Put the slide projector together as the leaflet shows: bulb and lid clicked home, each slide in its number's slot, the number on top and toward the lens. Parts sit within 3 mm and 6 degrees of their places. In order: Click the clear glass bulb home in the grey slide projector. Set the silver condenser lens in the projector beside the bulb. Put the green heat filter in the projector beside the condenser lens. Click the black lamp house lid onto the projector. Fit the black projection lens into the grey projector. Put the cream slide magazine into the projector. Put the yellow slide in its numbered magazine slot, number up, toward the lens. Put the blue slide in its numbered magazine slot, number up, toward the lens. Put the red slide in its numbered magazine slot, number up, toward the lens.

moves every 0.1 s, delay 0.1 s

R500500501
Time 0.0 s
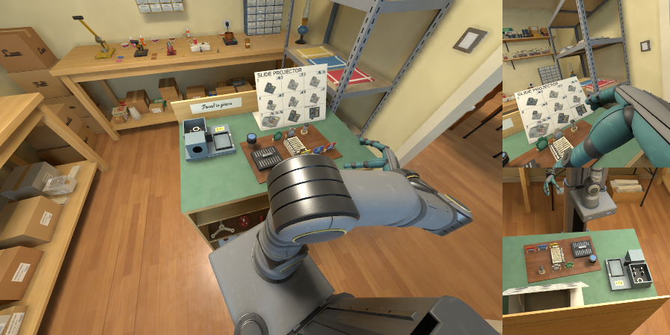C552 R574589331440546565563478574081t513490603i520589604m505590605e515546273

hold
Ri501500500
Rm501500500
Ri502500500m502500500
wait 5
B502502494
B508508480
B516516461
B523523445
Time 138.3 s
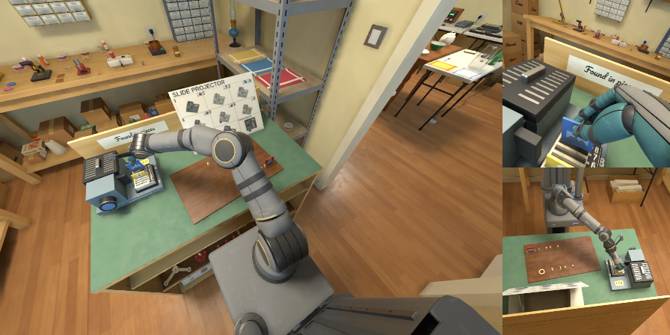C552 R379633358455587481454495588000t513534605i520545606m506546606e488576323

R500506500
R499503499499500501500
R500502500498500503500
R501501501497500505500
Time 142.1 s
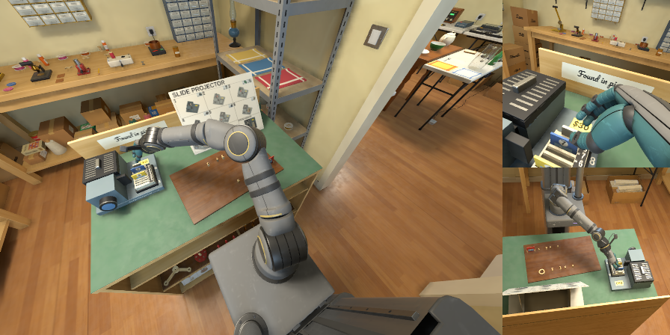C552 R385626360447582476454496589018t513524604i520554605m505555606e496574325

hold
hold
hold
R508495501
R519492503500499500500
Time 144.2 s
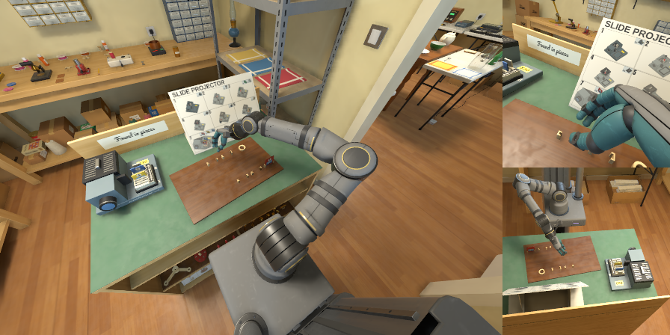C552 R466625373455585474447497585018t513524604i520555606m505555605e563582313

R571503511500498498500e527529478
R570503512500498497500e522525479
R570503512e517523482
R570503512500498498500
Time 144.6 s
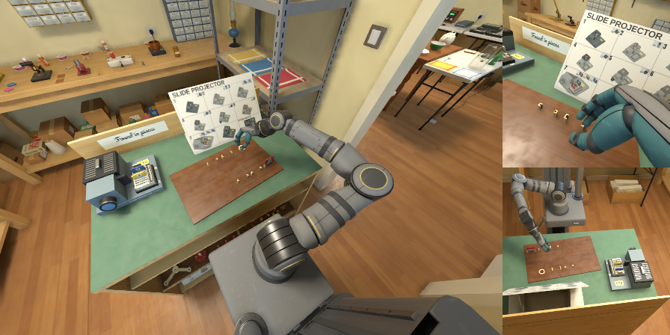C552 R490626376457586474445498583018t513524604i520555606m505555605e573592305

R571503511500498498500
R569504511500497498500
R562507509500498498500
R551511506500498498500
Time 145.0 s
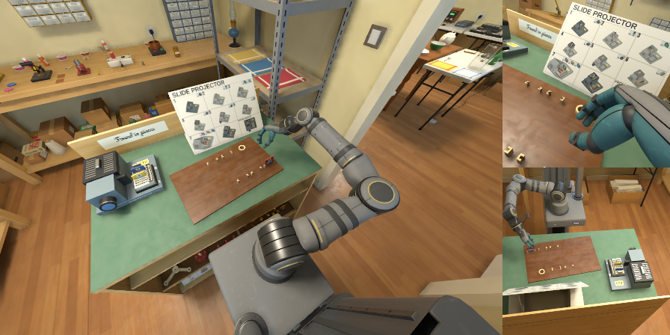C552 R514627380459587473443499582018t513524604i520555606m505555605e577598300

R529518501500499498500e504512495
R509521497e503511497
R498517496
R497509498
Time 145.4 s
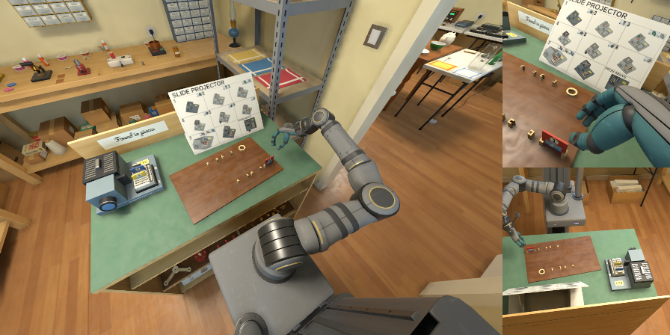C552 R527632381461588473441500581018t513524604i520555606m505555605e578602298

hold
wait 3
R499500500
R498500500
hold
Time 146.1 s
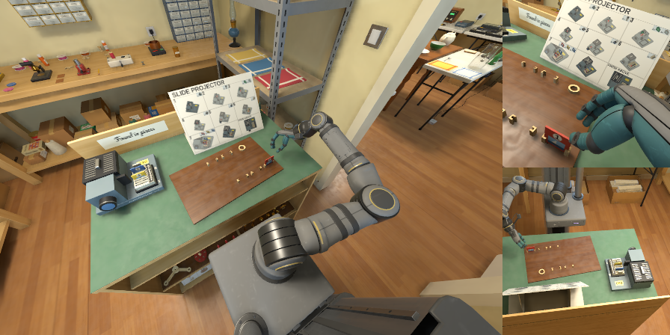C552 R526634380462588473442500581018t513524604i520555606m505555605e579603298

R498500501
hold
hold
hold
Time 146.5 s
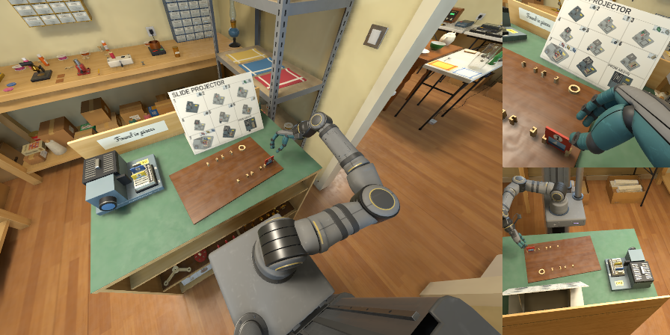C552 R526635380462588472442500581018t513524604i520555606m505555605e579603298

R496508497
R493516495
R491521493
R492520494
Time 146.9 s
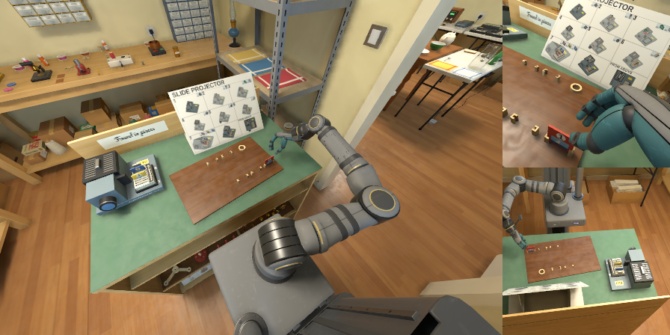C552 R524638379462588473442500581018t513524604i520555606m505555605e579603297

R492517495
R493516495
R493515496
R494514496
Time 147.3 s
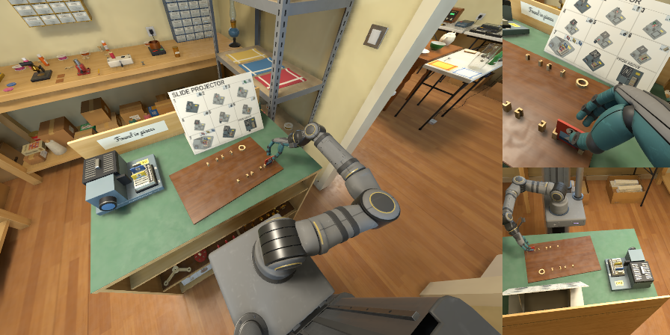C552 R522644377462588472442500581018t513524604i520555606m505555605e580605296

R495510497
hold
hold
Rt500503500i500497500m500497500
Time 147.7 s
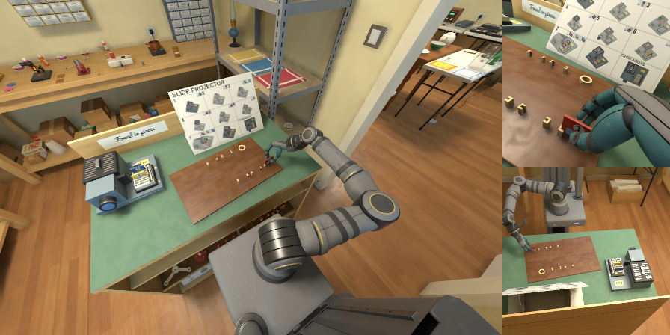C552 R521647376462588473442500581018t513524604i520555606m505555605e580606295

Rt500505500i500494500m500495500
Rm500495500
Rt500505500i500494500m500495500
Rt500504500i500494500m500495500
Rt500504500i500494500m500495500
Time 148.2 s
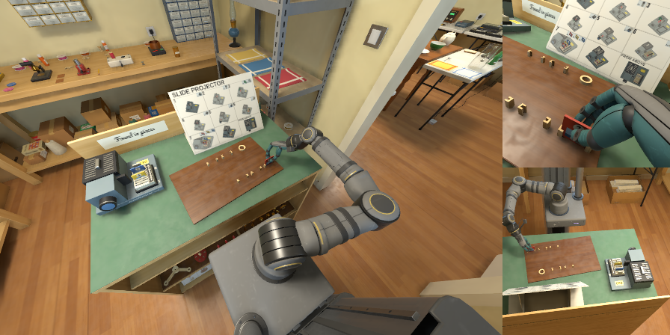C552 R521647376462588473442500581008t513529604i520549606m505549605e580606295

Rt500504500i500494500m500494500
Rt500505500i500497499
Rt500502499i499496499m500498499
Rt500507497i499496498m500497497
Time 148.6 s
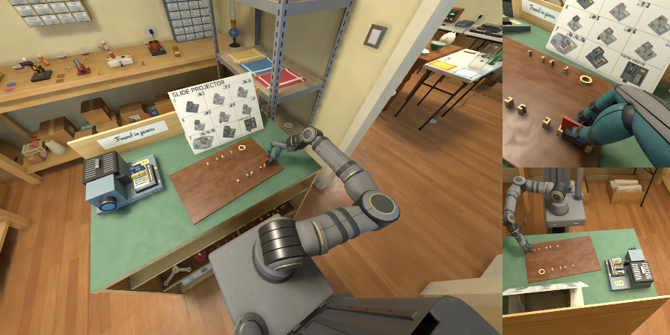C552 R521647376462588473442500581000t513532605i520544606m505545606e580606295

R500499500e500504501
R500495500i499496498
R500489500t501506498
R500483500
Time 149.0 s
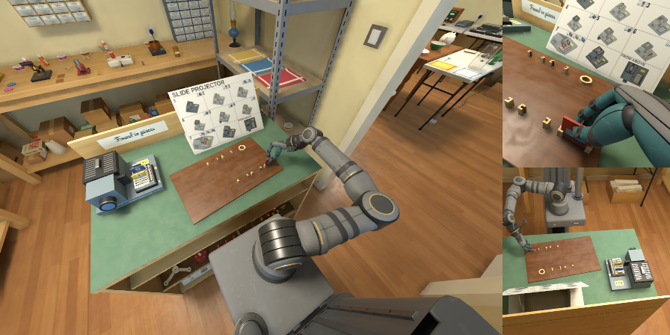C552 R520647376462588472442500581000t513532604i520544606m506545605e580607295

R499479500
R499478501
R499480501
R500487501
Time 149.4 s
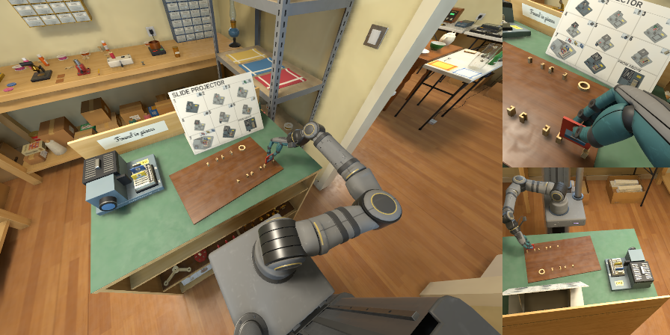C552 R520640376462588473442500581000t513532604i520544606m506545605e580604295

hold
hold
hold
R494492499
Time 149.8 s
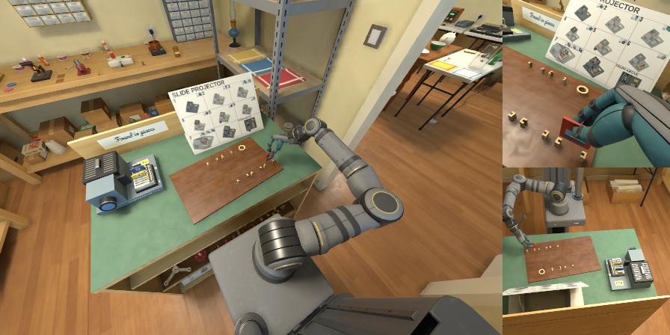C552 R521637376462588473442500581000t513532604i520544606m506545605e580603295

R486485497
R468484492500501499500e497486502
R451489488e495483505
R438494484500502498500e493480508
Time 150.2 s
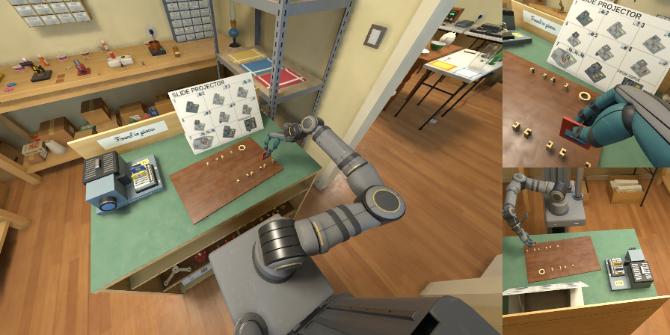C552 R515633375462588473442500582000t513532604i520544606m506545605e579600295

R432495483
R431495483501502499500
R431495483501502499500
R432496483500502499500e475464521
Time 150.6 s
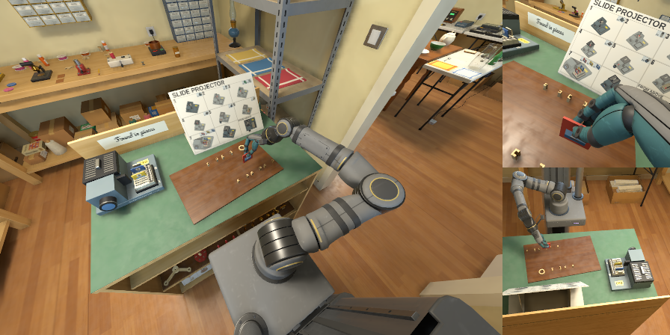C552 R492631369463589474444501583000t513532604i520544606m506545605e576592299

R431495482500502499500e469463522
R431495483500502499500e463462523
R431495483501503499500e456460521
R431495483e450459518
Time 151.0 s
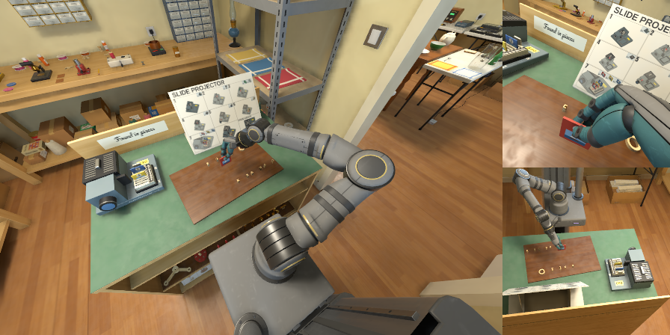C552 R469630363465590475446502584000t513532604i520544606m506545605e566579307

R432495482501502499500e444460515
R432495483501502499500e439464511
R432495483500502499500e436468508
R431495483500503499500e435475505
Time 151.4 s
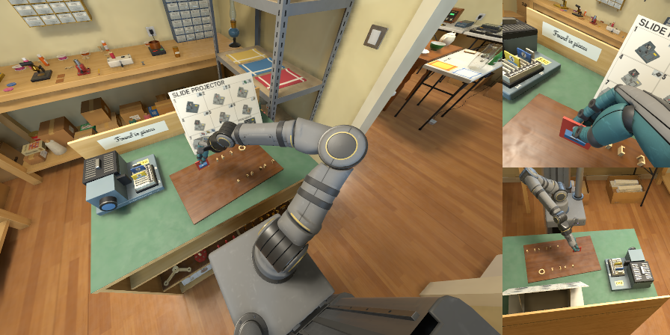C552 R446629357466591476448503585000t513532604i520544606m506545605e548566313

R431494483e436481504
R432494483501503499500t502507498e438489503
R432494484e440496504
R432494484501503499500e442504506
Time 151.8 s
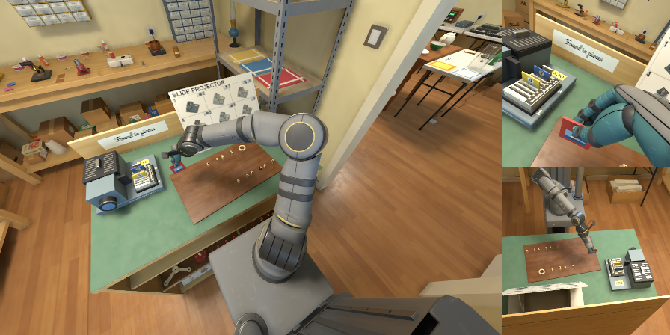C552 R423627351466591477450504587000t513532604i520544606m506545605e526559315

R432494484501503499500e443510508
R433494484
R435496485501502499500
R447503488501502499500
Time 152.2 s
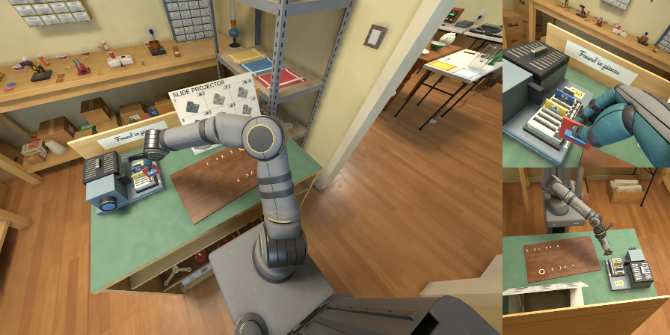C552 R400625346467592478452504588000t513532604i520544606m506545605e507562318

R461510491501502499500
R479517496
R492521499
R499517501
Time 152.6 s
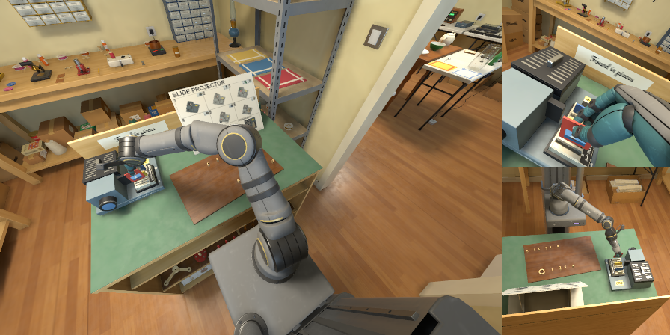C552 R387629342468592479454504589000t513532604i520544606m506545605e493568318

hold
hold
hold
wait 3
R502499501
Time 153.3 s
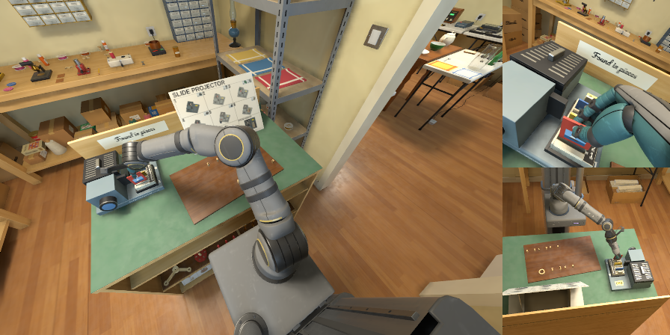C552 R387632343468592480454504589000t513532604i520544606m506545605e492569319

hold
hold
hold
hold
R501503499501500501500
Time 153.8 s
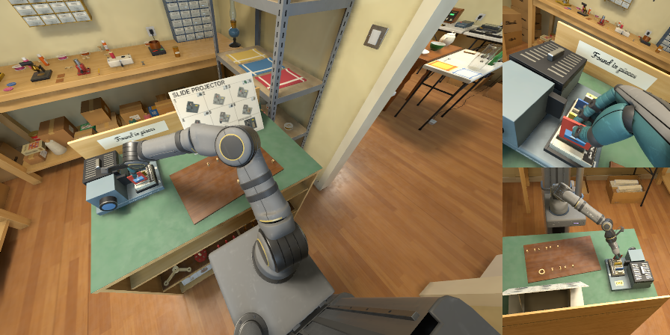C552 R387632343468592480454504589000t513532604i520544606m506545605e492568319

R501506499502500501500
R501508499502500501500
R501508500e499502501
R499506500e499503502
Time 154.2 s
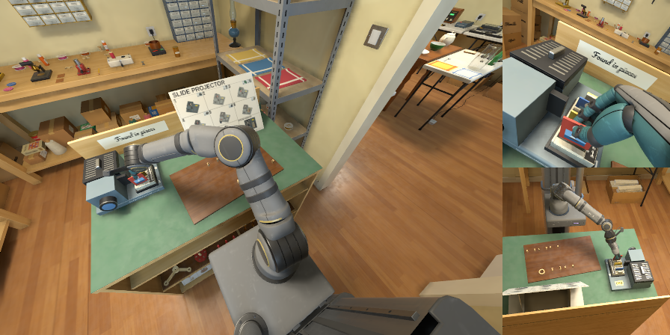C552 R387634342467593481454501589000t513532604i520544606m506545605e492568318

R499504499500500501500e499503502
R499502499499500503500
R501501500497500505500
R503502502496500507500
